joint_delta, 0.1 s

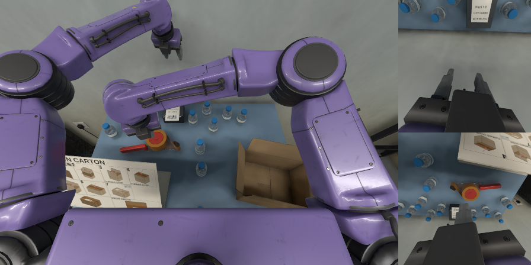R joints 114 -9 80 91 -52 -89 -72, 373 165 311, 19 5 -98, -28 96 0, 0. L joints 108 18 73 60 -60 -80 -125, 713 105 373, 43 -7 -90, 17 99 0, 49. Torso joints 839. Base. Head 0 60. Camera 121 -2 757, 50 0 -87, 0 -100 0

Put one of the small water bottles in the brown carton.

R502501500505499501503500 L502503499505499501502500 B497500493
